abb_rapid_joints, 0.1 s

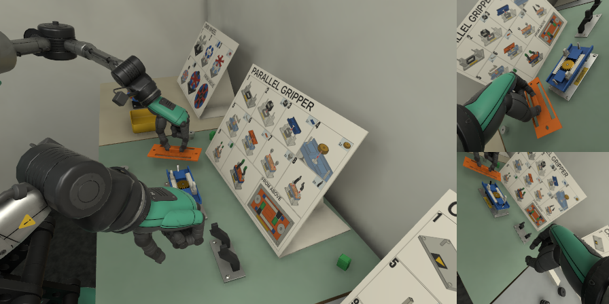R joints -9 82 27 131 85 -65 9, 421 -272 981, 0 0 -100, 87 50 0, 7, tips 15 31 124, 15 63 125, 7 44 74, -10 40 66, -21 39 60. L joints 89 58 -88 120 59 -59 43, 494 121 904, -1 0 -100, -90 43 1, 12, tips 15 -27 124, 15 -64 125, 6 -44 66, -10 -40 59, -21 -40 53. Torso joints 227. Base. Camera 406 -577 1342, 27 79 -55, 95 -31 2
T_ROB_R: MoveAbsJ [-9.3,82.2,26.8,131.1,84.8,-65.3,8.8], vmax, fine, tool0;
T_ROB_R: g_MoveTo 7.4;
T_ROB_R: Set_thumb [14.6,30.9,124.0];
T_ROB_R: Set_index [15.4,63.0,125.3];
T_ROB_R: Set_middle [6.6,43.7,73.8];
T_ROB_R: Set_ring [-10.1,40.0,65.9];
T_ROB_R: Set_little [-21.0,38.6,59.8];
T_ROB_L: MoveAbsJ [89.3,58.5,-88.0,120.2,58.9,-58.8,43.4], vmax, fine, tool0;
T_ROB_L: g_MoveTo 12.3;
T_ROB_L: Set_thumb [14.7,-26.8,124.3];
T_ROB_L: Set_index [15.1,-63.8,125.4];
T_ROB_L: Set_middle [6.4,-44.2,66.4];
T_ROB_L: Set_ring [-9.6,-40.4,58.5];
T_ROB_L: Set_little [-21.4,-40.3,53.3];
Set_torso [227.0];
Set_base [0.0,0.0,0.0];

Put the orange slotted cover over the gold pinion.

T_ROB_R: MoveAbsJ [-11.4,82.6,28.7,131.2,85.2,-64.8,8.8], vmax, fine, tool0;
T_ROB_R: g_MoveTo 7.2;
T_ROB_R: Set_thumb [14.7,30.7,124.0];
T_ROB_R: Set_index [15.3,62.8,125.2];
T_ROB_R: Set_middle [6.6,43.7,73.9];
T_ROB_R: Set_ring [-10.2,39.9,65.9];
T_ROB_R: Set_little [-20.7,38.6,59.8];
T_ROB_L: MoveAbsJ [91.3,56.0,-87.0,115.8,73.0,-54.1,21.7], vmax, fine, tool0;
T_ROB_L: g_MoveTo 0.0;
T_ROB_L: Set_thumb [16.7,-48.7,117.7];
T_ROB_L: Set_index [18.1,-45.4,119.2];
T_ROB_L: Set_middle [6.4,-44.2,64.0];
T_ROB_L: Set_ring [-9.7,-41.0,57.3];
T_ROB_L: Set_little [-21.2,-40.8,52.3];
Set_base [0.0,-0.1,0.0];
